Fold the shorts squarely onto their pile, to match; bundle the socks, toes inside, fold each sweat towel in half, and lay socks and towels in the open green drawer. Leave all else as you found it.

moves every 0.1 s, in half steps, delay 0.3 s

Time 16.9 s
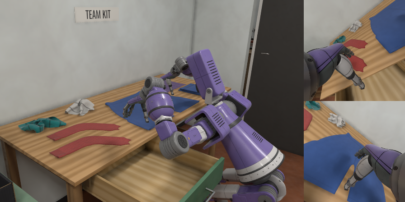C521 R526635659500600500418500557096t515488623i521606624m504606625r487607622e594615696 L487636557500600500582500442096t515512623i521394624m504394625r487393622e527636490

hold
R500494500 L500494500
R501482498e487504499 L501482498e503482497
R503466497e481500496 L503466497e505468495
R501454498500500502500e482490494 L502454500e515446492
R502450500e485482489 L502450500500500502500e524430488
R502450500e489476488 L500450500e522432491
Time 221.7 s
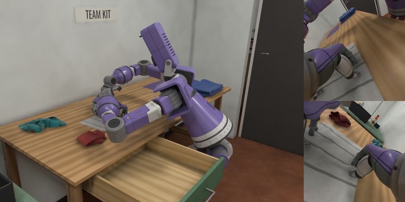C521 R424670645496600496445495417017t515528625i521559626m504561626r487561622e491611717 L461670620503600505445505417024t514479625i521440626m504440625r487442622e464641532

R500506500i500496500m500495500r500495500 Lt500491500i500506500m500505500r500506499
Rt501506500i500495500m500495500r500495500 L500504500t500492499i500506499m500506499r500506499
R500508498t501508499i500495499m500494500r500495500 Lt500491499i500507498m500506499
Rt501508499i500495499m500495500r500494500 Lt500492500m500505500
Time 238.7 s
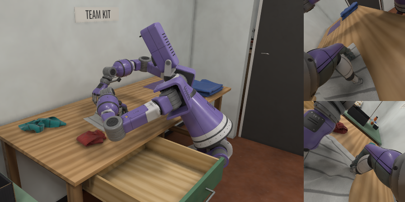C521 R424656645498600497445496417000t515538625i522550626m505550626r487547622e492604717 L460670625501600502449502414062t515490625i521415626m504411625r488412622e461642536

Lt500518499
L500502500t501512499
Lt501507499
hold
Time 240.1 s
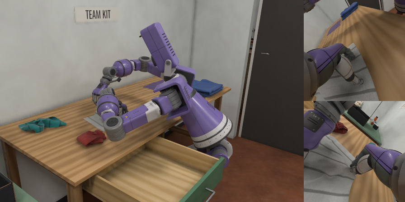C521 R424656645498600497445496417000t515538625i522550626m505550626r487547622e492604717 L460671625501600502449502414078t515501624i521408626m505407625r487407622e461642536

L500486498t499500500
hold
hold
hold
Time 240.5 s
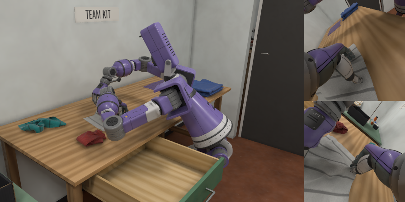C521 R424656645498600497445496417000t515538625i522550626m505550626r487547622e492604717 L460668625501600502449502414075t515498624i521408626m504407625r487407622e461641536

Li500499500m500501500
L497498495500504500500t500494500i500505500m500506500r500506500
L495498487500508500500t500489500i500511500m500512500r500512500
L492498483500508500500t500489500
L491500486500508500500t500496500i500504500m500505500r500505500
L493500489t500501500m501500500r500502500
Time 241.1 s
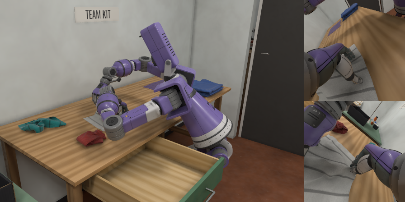C521 R424656645498600497445496417000t515538625i522550626m505550626r487547622e492604717 L459668623501600502447502415065t515493625i521413626m504414625r488413622e461641536

L494500491t501493500i500504500m500502500r500505500
L497500495500502500500t500499500i500502500m500501500r500501500
Lt500494500i500503500m500502500r500502500
Lt500501500i500500499m500500501r500498500
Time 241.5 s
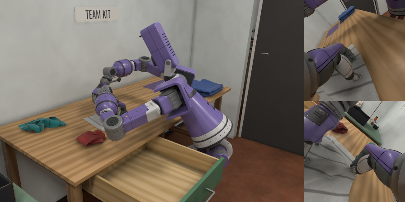C521 R424656645498600497445496417000t515538625i522550626m505550626r487547622e492604717 L458668621501600502444502417056t515489625i521417626m504418625r488419622e461641535

Lt500501500m500499500r500498500
Li500499500m500499500
hold
hold
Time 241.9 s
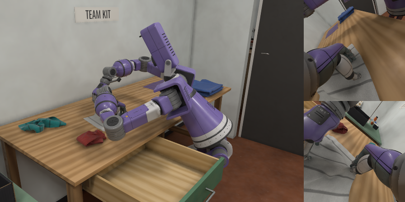C521 R424656645498600497445496417000t515538625i522550626m505550626r487547622e492604717 L458668621501600502443502418051t515486625i521420625m504419626r487420622e461641535

L500502500
L500510498
L500516498500498500500
L500514498
L500510500
L500506500
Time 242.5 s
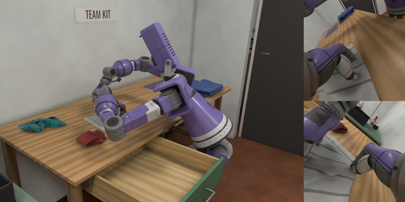C521 R424656645498600497445496417000t515538625i522550626m505550626r487547622e492604717 L458670620501600502444502417052t515486625i521419625m504419625r487419622e462641534

L500506500
hold
L500506500
hold
hold
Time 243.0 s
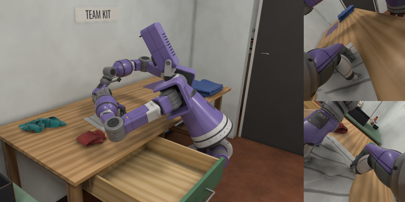C521 R425656645498600497445496417000t515538625i522550626m505550626r487547622e492604717 L458670620501600502444502417052t515486624i521419625m504419625r487419622e462642534

hold
Lt500496500i500504500m500504500r500504500
Lt500495500i500505500m500505500r500505500
Li500505500m500505500r500505500
Lt500495500i500505500m500505500r500505500
Li500505500m500505500r500505500
Lt500495500i500505500m500505500r500505500
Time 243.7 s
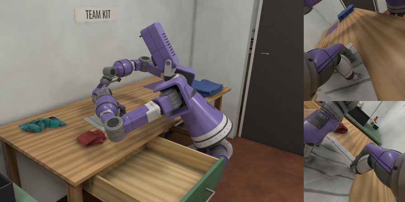C521 R424656645498600497445496417000t515538625i522550626m505550626r487547622e492604717 L458670620500600501444501417046t515485625i521424625m504424625r488424622e462642534

Lt500495500i500505500m500505500r500505500
Lt500494500i500505500m500505500r500505500
Lt500494500i500506500m500505500r500505500
Lt500494500i500506500m500505500r500505500
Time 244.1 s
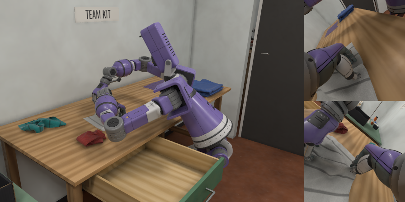C521 R424656645498600497445496417000t515538625i522550626m505550626r487547622e492604717 L458670620500600502444501417039t515484625i521430626m504430625r488430622e462642534

L500504502t500493500i500506500m500505500r500505500
Lt501493500i500506500m500505500r500505500
L500506500t501493500i500506500m500505500r500505500
Lt501492500i500506500m500505500r500505500
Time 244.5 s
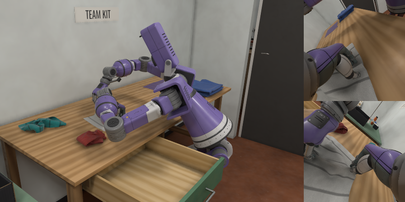C521 R424656645498600497445496417000t515538625i522550626m505550626r487547622e492604717 L458670620500600502444502417028t514480625i521437626m504436625r488436622e462642534

Lt500492500i500506500m500505500r500506500
Lt501491500i500507500m500505500r500506500
Lt501491499i500507499m500506500r500506500
L502504501t501490499i500508498m500506500r500506500
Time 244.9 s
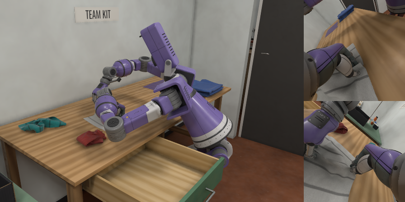C521 R424656645498600497445496417000t515538625i522550626m505550626r487547622e492604717 L457670620500600502444502417014t514473625i521445626m504443626r487444622e462642534

Lt500491499m500506499r500506500
L500504502t500493499m500506499r500505499
L500506500i500501499m500502499
Lt502481493i499509496m501505497
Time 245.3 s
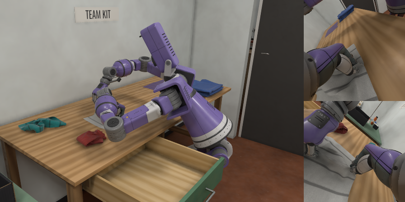C521 R424656645498600497445496417000t515538625i522550626m505550626r487547622e492604717 L458670620501600502444502417001t515467625i521451625m504449626r487450622e462642534

Lt504469487i498516493m501509495
Lt505464483i497520491m501511494
hold
hold
Li498519490
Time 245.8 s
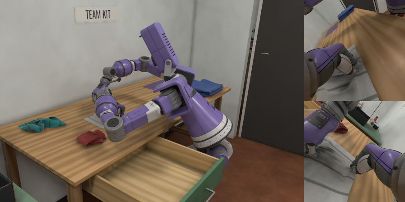C521 R424656645498600497445496417000t515538625i522550626m505550626r487547622e492604717 L458670620501600502444502417000t515464625i520452625m504450625r487453621e462642534

Lm500512494
Lt505464483
hold
L500506500
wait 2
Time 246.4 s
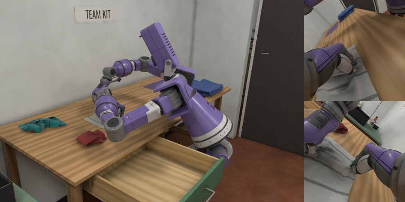C521 R425656645498600497445496417000t515538625i522550626m505550626r487547622e492604717 L458670621501600502444502417000t515463625i521451625m504450626r487453621e462642534

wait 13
L502496500
R498498500502500500500 L504486499498500499500
R498494500 L504470499
R500490500502502500500 L503458497498500500500
R500486500502502500500 L505454497
R500484498501502498500 L506454499498502500500
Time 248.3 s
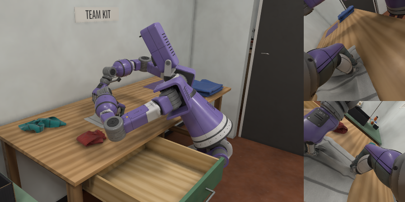C521 R424655645499600498445497417000t515539625i522550625m505550626r487547622e491603717 L458667620501600501444502417000t515463625i521451625m504451626r487453621e461641535

R500482498501502498500 L504454499
R500482500504502499500 L504454499498500500500
R500478500 L504454499
R500474500 L504454501
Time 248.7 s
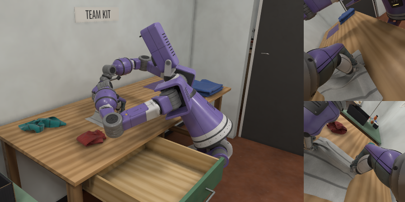C521 R424652645500600499443499418000t515539625i522550625m505550626r487547622e491602716 L459656620501600500443500418000t515462625i521451625m504451626r487453621e459636536

R500472500500498498500 L502454501
R498468499 L502456501
R500462498500498500500 L502456501500498500500e491470506
R500458500e503474493 L502454501
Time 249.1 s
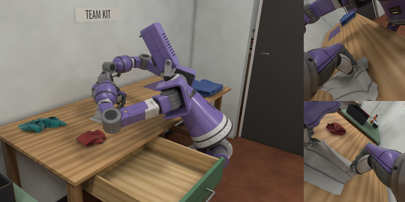C521 R424647645500600500444500417000t515539625i522550625m505550626r487547622e491599715 L460648620500600499443500418000t515462625i521451625m504451626r487453621e457632538

R500456500e503476493 L502456501
R498454499e503478493 L502458501
R500466500 L500468502500498500500
R500474500500498500500 L500476502
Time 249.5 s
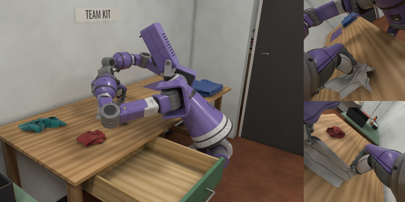C521 R424638645500600500444500417000t515539625i522550625m505550626r487547622e491595714 L460638620500600499444500417000t515462625i521451625m504451626r487453621e456626540

R500486500 L500488502
hold
L500500500
hold
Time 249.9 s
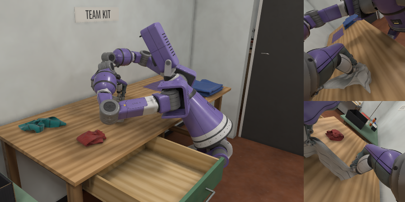C521 R424632645500600500445500417000t515539625i522550625m505550626r487547622e491593713 L461633621500600499445500417000t515462625i521451625m504451626r487453621e455623541

hold
hold
hold
hold
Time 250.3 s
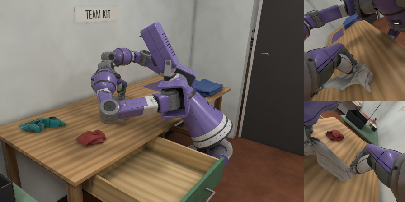C521 R424632645500600500445500416000t515539625i522550625m505550626r487547622e491593713 L461633621500600499445500417000t515462625i521451625m504451626r487453621e455623541

hold
hold
hold
hold
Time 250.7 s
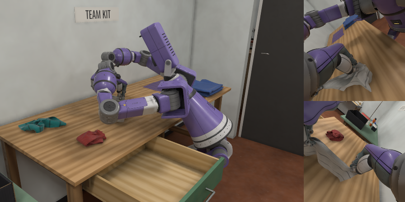C521 R424632644500600500445500416000t515539625i522550625m505550626r487547622e491593713 L461633621500600499445500417000t515462625i521451625m504451626r487453621e455623541

hold
hold
hold
hold
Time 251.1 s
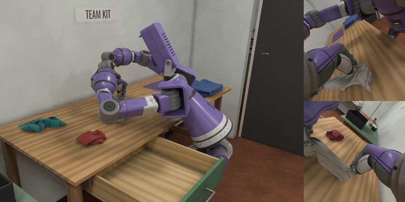C521 R424632644500600500445500416000t515539625i522550625m505550626r487547622e491593713 L461633621500600499445500417000t515462625i521451625m504451626r487453621e455623541

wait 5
R500496508500498500500 L503496512500496500500
R502492516500494500500 L506492527500492500500
R502488528500488500500 L508486545500488500500
R502486536500484500500 L511482555500486500500
R501484539500484500500 L512480561500484500500
R503482538500484500500 L514482560502482500500
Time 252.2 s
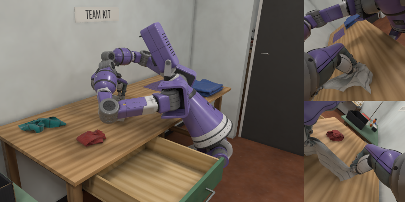C521 R424631647500600500448500415000t514539625i522550625m505550626r487547622e492594714 L461632624500600499448500415000t515462625i521451625m504451626r487453621e453621545

R503482538500482500500 L512482563502482501500t504466483
R503482538500482500500 L512482561502484500500
R503482538500484500500e502494501 L512480561500484500500
R503482538500484500500 L514480560500482500500
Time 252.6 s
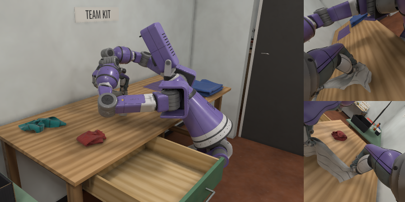C521 R425628655500600500458500409000t514539625i522550625m505550626r487547622e493596716 L464628637501600500459500409000t515462624i521450625m504451626r487453621e450617555

R503482538500482500500 L514480562500482502500e498464546
R503484538500484500500 L512482561502484501500
R501486531502486500500 L510484551502486501500
R501490522502490500500 L508490535502490500500
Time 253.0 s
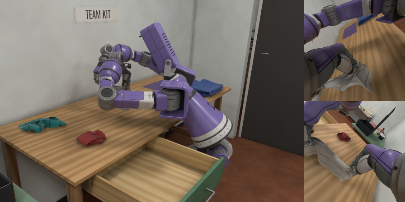C521 R425624663499600500470499405000t514539625i522549625m505550626r487547622e494595716 L467624650501600499470499405000t515462624i521450625m504451626r487453621e449611565

R500494510 L504494518
L501498506500498500500
L500500500
hold
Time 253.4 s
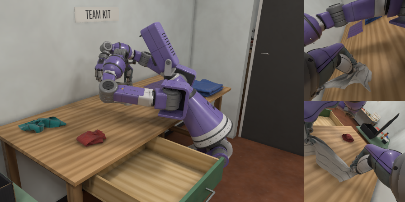C521 R426621669499600500479500402000t514539625i522549625m505550626r487547622e493595716 L469621659500600500478500402000t515462624i521450625m504451626r487453621e450607572

hold
B500500501
B499500506
B498501514
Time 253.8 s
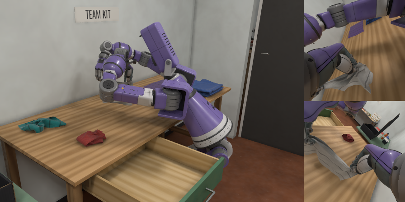C521 R426621669500600500478500402000t514539625i522549625m505550626r487547622e493595716 L469621660500600500479500402000t515462624i521450625m504451626r487453621e450607572

B497502523
B496503532
B494503540
B493503548
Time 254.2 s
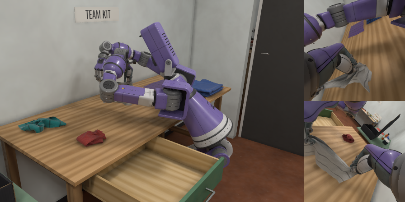C521 R425621665500600500481500402000t514539625i522549625m505550626r487547622e490595713 L468621657500600500481500402000t515462624i521450625m504451626r487453621e452607567

B492503556
B491504562
B491505567
B490505573
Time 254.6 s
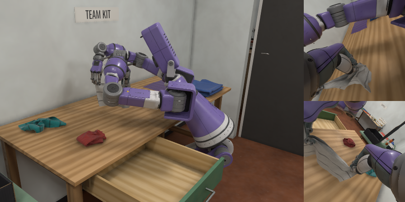C521 R421621642500600500496500400000t514539625i522549625m505550626r487547622e479595700 L465621641500600500496500400000t515462624i521450625m504451626r487453621e461607551

B489505577
B488505581
B488505583
B488505587
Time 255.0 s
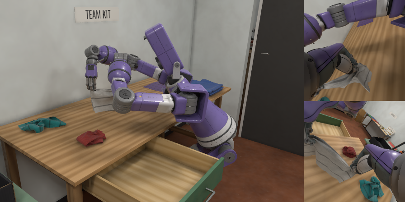C521 R421621610500600500517500401000t514539625i522549625m505550626r487547622e466595679 L465621617500600500517500401000t515462624i521450625m504451626r487453621e480607529

B488505587
B488505584
B488506584
B489505580
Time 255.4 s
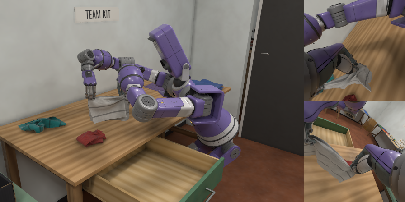C521 R431621573500600500540500408000t513539625i522549625m505550626r487547622e458595651 L471621591500600500540500409000t516462624i521450625m504451626r487453621e507607509

B490505576
B490505572
B490504567
B491504562
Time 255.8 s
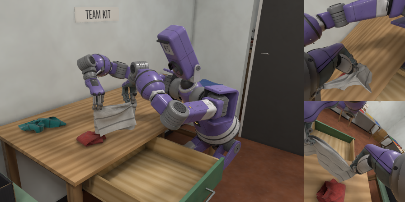C521 R446621543500600500559500419000t513539625i522549625m505550626r487547622e456595622 L481621569500600500559500419000t516462624i521450625m504451626r487453621e538607496

B493504555
B494503546
B495502539
B495502531
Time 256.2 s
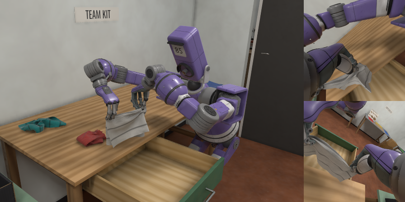C521 R467621518500600500574500433000t513539625i522549625m505550626r487547622e459595600 L496621551500600500574500433000t516462624i521450625m504451626r487453621e563607491

B497502523
B498501513
hold
hold
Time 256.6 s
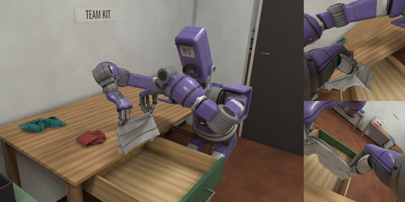C521 R477621509500600500580500440000t513539625i522549625m505550626r487547622e462595589 L503621545500600500580500440000t516462624i521450625m504451626r487453621e576607491

hold
hold
hold
hold
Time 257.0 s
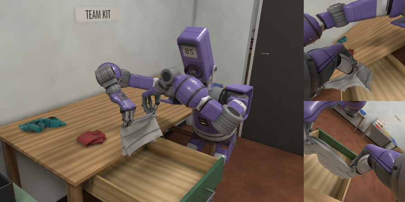C521 R478621508500600500581500441000t513539625i522549625m505550626r487547622e462595589 L504621544500600500581500441000t516462624i521450625m504451626r487452621e577607491

hold
hold
hold
hold
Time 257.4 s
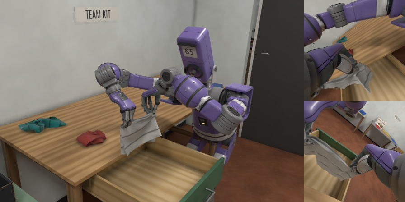C521 R478621508500600500581500441000t513539625i522549625m505550626r487547622e462595589 L504621543500600500581500441000t516462624i521450625m504451626r487452621e577607491

hold
L500500500
hold
hold
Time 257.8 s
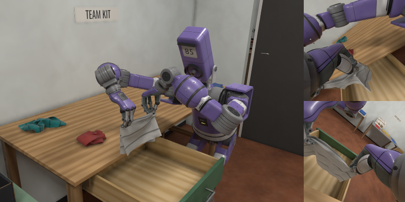C521 R478621508500600500581500441000t513539625i522549625m505550626r487547622e462595589 L504621543500600500581500441000t516462624i521450625m504451626r487452621e577607491

hold
hold
hold
hold
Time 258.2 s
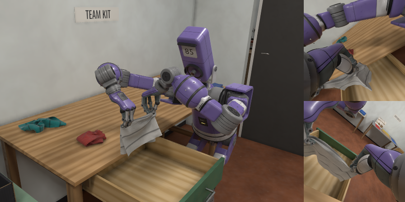C521 R478621508500600500581500441000t513539625i522549625m505550626r487547622e462595589 L504621543500600500581500441000t516462624i521450625m504451626r487452621e577607491

hold
hold
hold
hold
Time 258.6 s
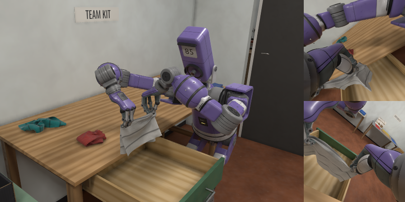C521 R478621508500600500581500441000t513539625i522549625m505550626r487547622e462595589 L504621543500600500581500441000t516462624i521450625m504451626r487452621e577607491

hold
hold
hold
hold
hold
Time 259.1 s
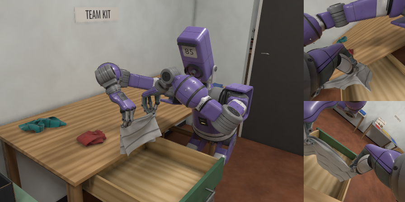C521 R478621508500600500581500441000t513539625i522549625m505550626r487547622e462595589 L504621543500600500581500441000t516462624i521450625m504451626r487452621e577607491

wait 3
R500512500500500502500 L500512500500500502500
R500526500503500503500 L500526500503500503500
R498544500503500505500 L500544500503500505500
R498554500503500505500 L498554500503500505500
R496560501506500507500 L497562503506500507500
R494558501506500507500e496514501 L497560503506500507500
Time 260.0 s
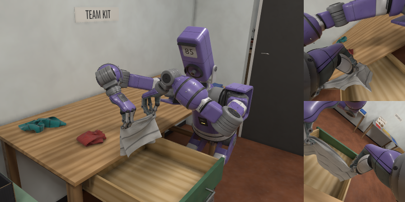C521 R478625508498600501581502441000t513539625i522549625m505550626r487547622e462597589 L504625543498600501581502441000t516462624i521450625m504451626r487452621e578611490

R495562503506500507500e495516503 L495562503506500507500
R493558504506500507500e495518503 L493558504506500507500
R491560506506500507500e498522500 L493560506506500509500
R491560506506500507500e497516503 L493558506506500509500
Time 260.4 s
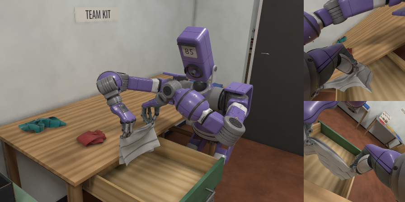C521 R477639508493600505580509441000t513539625i522549625m505550626r487547622e460601589 L503639544493600505581509441000t516462624i521450625m504451626r487452621e581622489

R488558509507500511500 L490558509507500511500
R484556512507498513500 L484558512507500511500
R480556513509500512500 L483556514509500512500
R480554513509500512500 L481556515509500512500
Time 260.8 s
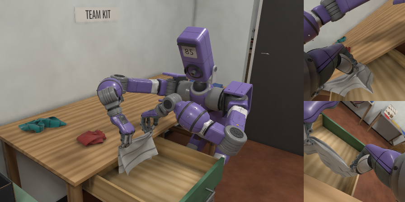C521 R475650510488599509580515441000t513540625i522549625m505550626r487547622e460604590 L501650545488599509580515442000t516462624i521450625m504451626r487452621e585632489

R486556509509500512500 L486558511509500512500e517546510
R493558506509500510500 L494558508509500512500
R507556494506500507500 L509554494
R523548482 L523548482
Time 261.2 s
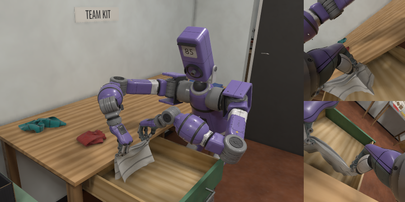C521 R471661513479597515578526443000t513540625i522549625m505550626r487547622e459608589 L497662548479597515578526443000t516462625i521450625m504451626r487452621e587643491

R533542476e512512471 L533544476
R537538473e514510470 L537538475
R531528476e513508475 L533528476
R525518482 L525518482
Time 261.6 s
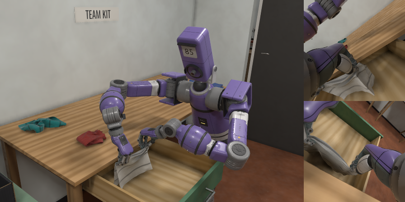C521 R474674510475595519577531444000t513540625i522549625m505550626r487547622e461612585 L500674546475595518577531444000t516462625i521450625m504451626r487452621e596649492

R512508489 L514510491
hold
R500500500
hold
